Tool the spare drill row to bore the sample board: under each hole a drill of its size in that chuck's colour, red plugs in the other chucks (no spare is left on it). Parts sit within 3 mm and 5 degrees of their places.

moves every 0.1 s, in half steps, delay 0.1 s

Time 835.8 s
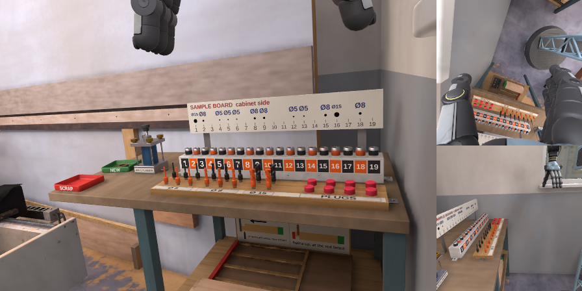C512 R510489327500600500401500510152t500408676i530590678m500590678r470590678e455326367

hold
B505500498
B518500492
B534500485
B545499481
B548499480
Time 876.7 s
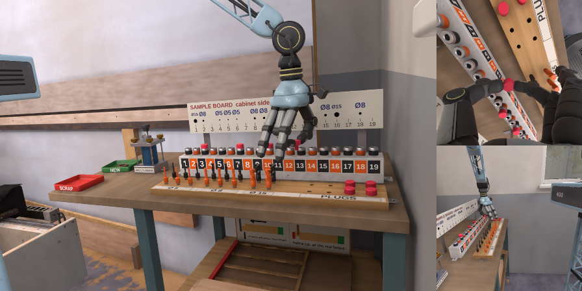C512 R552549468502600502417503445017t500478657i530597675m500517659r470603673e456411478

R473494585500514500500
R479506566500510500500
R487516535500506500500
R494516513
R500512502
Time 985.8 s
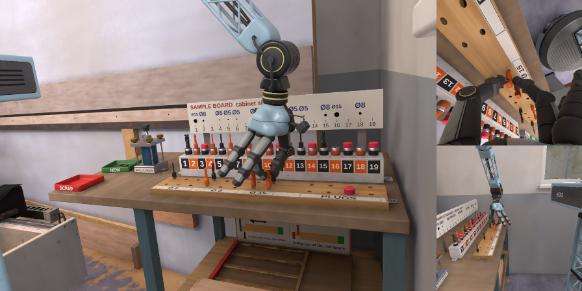C512 R531562446488598513416497446012t500481676i530625657m500516679r470624658e468407465

Rt500508497i500497502m500486494r500499500
Rt500516492i500493506m500472485r500496503
R500498500t500524487i500493506m500462477r500493506
R498478500t500523488i500492506m500464479r500493505
R504456502t500524489i500492506m500463479r500494504
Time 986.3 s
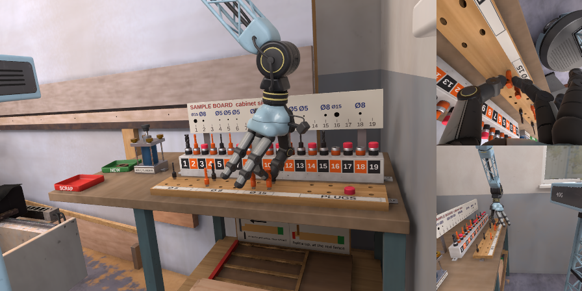C512 R531562446488598513416497446008t500483675i530618663m500514678r470615665e468407465

R525442511i500492506r500495503e483480506
R552442521i500492505r500492505e491494507
R575448530i500492505r500492505
R586452533i500492505r500492505
R592458536i500492505r500494503
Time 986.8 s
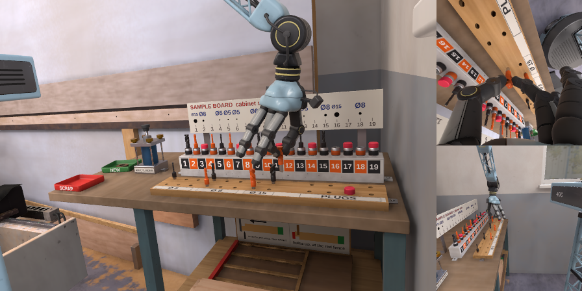C512 R542548451488598513416497446007t500483675i530606671m500514678r470605672e466404465

R596462539
R596466539
R596468539i500499500r500497501
R596470539r500496502
R594476538
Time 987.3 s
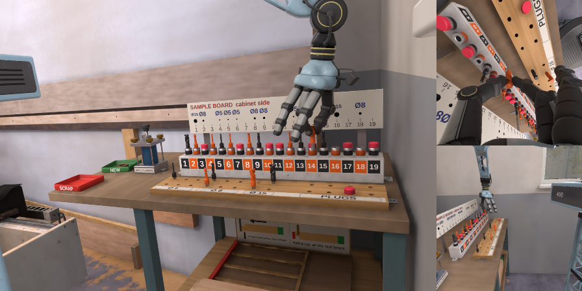C512 R567538461487598513416496446007t500483675i530599675m500514678r470598675e474413462

R580488533i500497501r500497501
R561502526
R534512515
R514516504
R502512500
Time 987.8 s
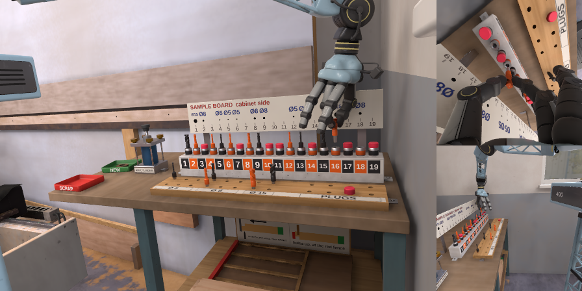C512 R583538467487598513416496446007t500483675i530596676m500514678r470594676e483427455

R498506500
R498502500500502498500
hold
hold
hold
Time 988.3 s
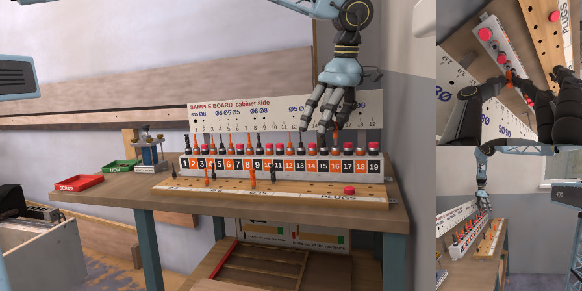C512 R583539467488598513415497447007t500483675i530596676m500514678r470594676e483428456

hold
R500502500
R500506500
R500510502
R500510502
R500510500
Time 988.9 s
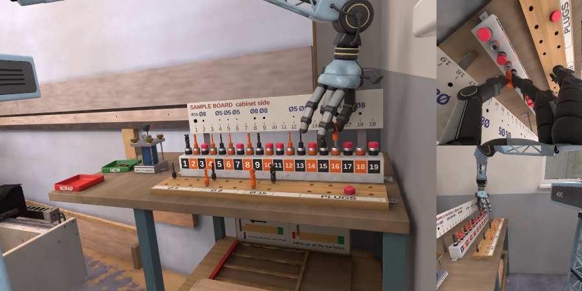C512 R583541468488598513415497447007t500483675i530596676m500514678r470594676e484429456

R500510500
R500510500
R500512500
R500512500e501514504
R500512500
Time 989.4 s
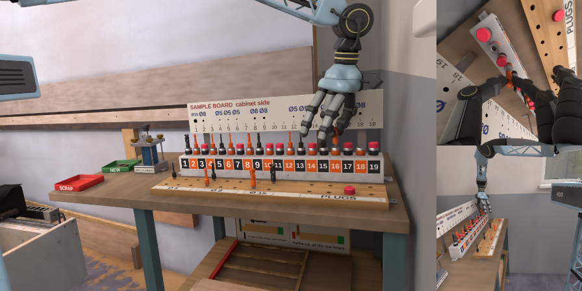C512 R583544468488598513415497447007t500483675i530596676m500514678r470594676e484431456

R500512500
R502510500
hold
R500502500
hold
